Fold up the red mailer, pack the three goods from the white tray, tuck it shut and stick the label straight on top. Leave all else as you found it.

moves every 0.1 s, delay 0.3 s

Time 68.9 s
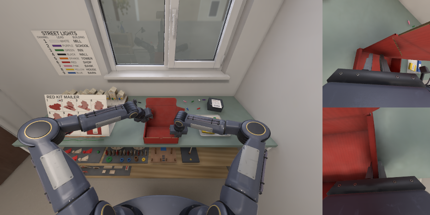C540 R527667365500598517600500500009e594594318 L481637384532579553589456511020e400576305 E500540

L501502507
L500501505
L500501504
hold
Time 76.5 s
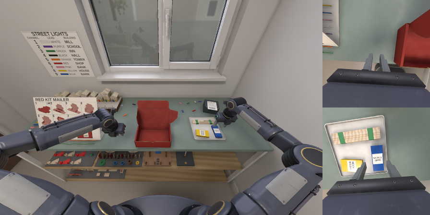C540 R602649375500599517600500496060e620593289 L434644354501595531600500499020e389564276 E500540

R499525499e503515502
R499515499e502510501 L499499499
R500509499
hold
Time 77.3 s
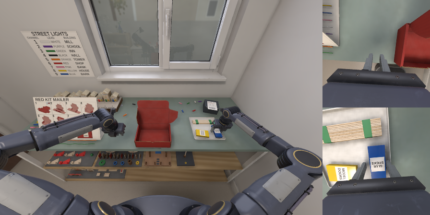C540 R602665375500599517600500496060e622600290 L434644354501595531600500499020e389564276 E500540

R499499500501500500460
hold
R500499499500500500460
R500499499500500500490
R500487499500500500490
R500466499500500500490
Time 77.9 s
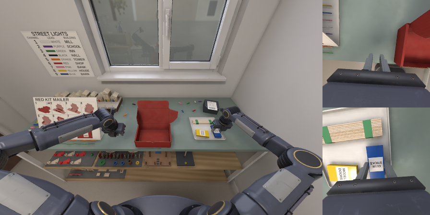C540 R602665375500598518600500496045e622600290 L434644354501595531600500499020e389564276 E500540

R496451500e493478500
R489449499e491478503
R477459497e491481504
R463473494e491484505
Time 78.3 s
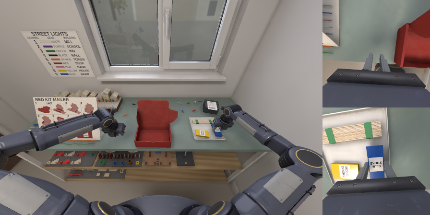C540 R602659375500598517600500496045e621597289 L434644354501595530600500499020e389564276 E500540

R454487489500499500500e492489505
R450496486e492491506
R448500483e491492508
R448501483e490493510
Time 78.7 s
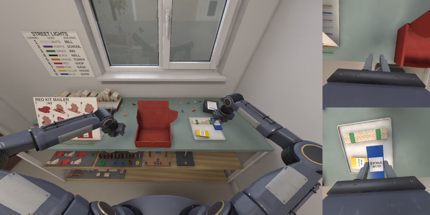C540 R592642374500598517600500496045e617588290 L434644354501595531600500499020e389564276 E500540

R450501483e489494512
R449501483e487495515
R450501484500499500500e484495518
R449500486e480496521
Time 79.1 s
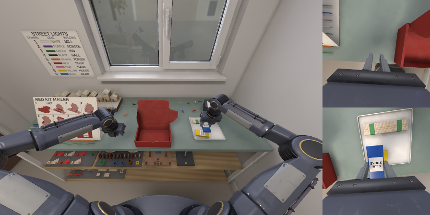C540 R570641368501598518600500497045e614584293 L434644354501595530600500499020e389564276 E500540

R447499488e477497524
R448499489e474498525
R448498491e469498527
R448498495e466500528
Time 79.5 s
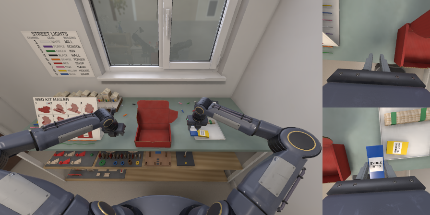C540 R548642362501598518600500498045e607582300 L434644354501595531600500499020e389564276 E500540

R447498498e463502528
R447498499500499501500e460503526
R447498499e457503524
R448498500e456503521
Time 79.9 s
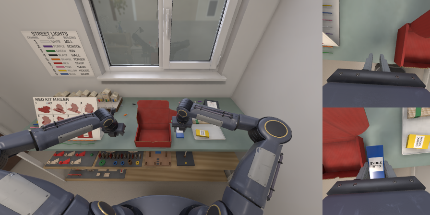C540 R525641358501598517600500498045e594581312 L434644354501595531600500499020e389564276 E500540

R447498499e453504519
R447498499500499500500e452505516
R449502500e452507513
R454509501e456509510
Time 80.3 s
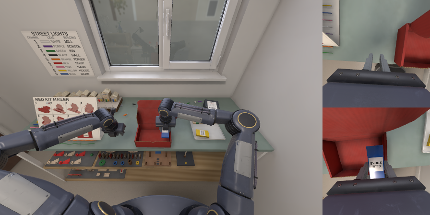C540 R505641358500599517600500498045e576582322 L434644354501595531600500499020e389564276 E500540

R467522504e469515509
R484538507e484522510
R498546507e497524509
R503542503e501521507
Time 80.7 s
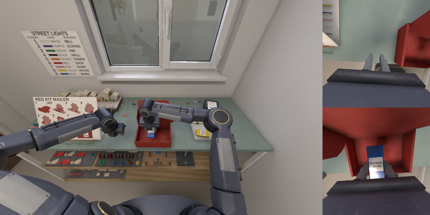C540 R483642358501599516600500499045e556584328 L434644354501595531600500499020e389564276 E500540

R502531500e501517505
R501518499
R501508499
R501502499
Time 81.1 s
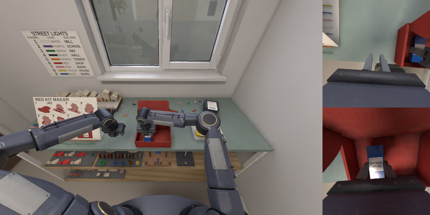C540 R476660361500599517600500499045e551594331 L434644354501595531600500499020e389564276 E500540

hold
hold
R501499499500500500526
R501498499
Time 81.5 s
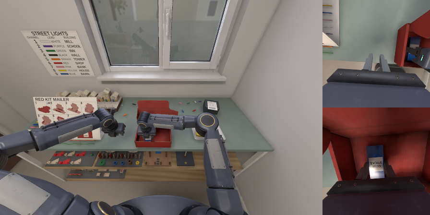C540 R476665361500599517600500499045e552596332 L434644354501595531600500499020e389564276 E500540

R501496499
R501491499
R500473498
R502455497500499500500e502481494
R511451494500494500500
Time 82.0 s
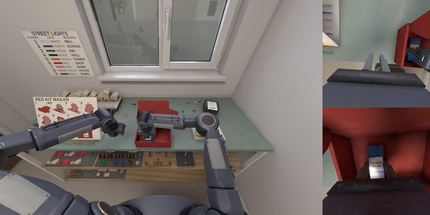C540 R477664361500598517600500499054e552596332 L434644354501595531600500499020e389564276 E500540

R522457493500488500500
R535471495500484500500
R544486497500482500500e545496490
R549495498500481500500e550503489
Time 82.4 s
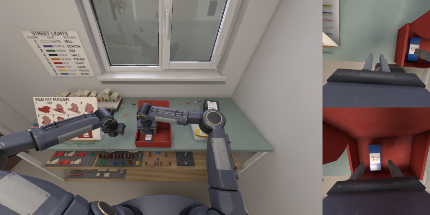C540 R478649360499598517600500503071e554588329 L434644354501595531600500499020e389564276 E500540

R551498499500480500500e550504486
R551499499500480500500e548505483
R551500498500481500500e545506480
R551500498499481499500e543507478
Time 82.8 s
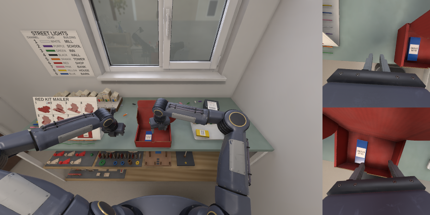C540 R498641359494598517595500532071e573585324 L434644354501595531600500499020e389564276 E500540

R551499499499481499500e540508477
R551500501500481500500e537509476
R552501502500481500500e535511475
R549501504500481500500e528512478
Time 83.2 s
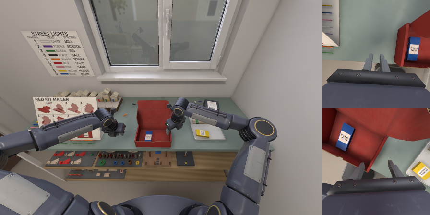C540 R520641358490598514581500558071e593587316 L434644354501595531600500499020e389564276 E500540

R549501508500480500500e524513480
R548502512500481499500e518514486
R546503516500481499500e512514492
R545505521500480500500e507515498
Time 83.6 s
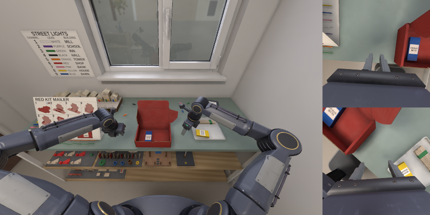C540 R539641360486598511564501576071e608591305 L434644354501595530600500499020e389564276 E500540

R544507522501480500500e504515501
R543514516501481499500e505515499
R539518507500483499500e506515497
R524512502500489500500
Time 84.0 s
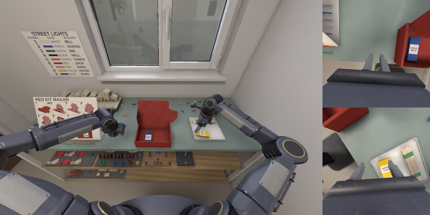C540 R561643368483598506536501593071e614598301 L434644354501595531600500499020e389564276 E500540

R509504500
R501499499501499499500
R500499499
R500503500
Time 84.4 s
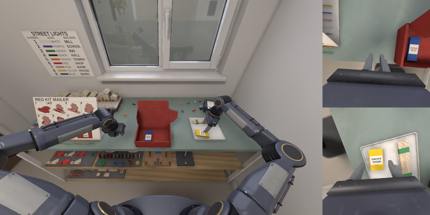C540 R575649371482598502516501599071e616604299 L434644354501595531600500499020e389564276 E500540

R501519500
R502534500
R502533500e503518500
R501526499e502518501
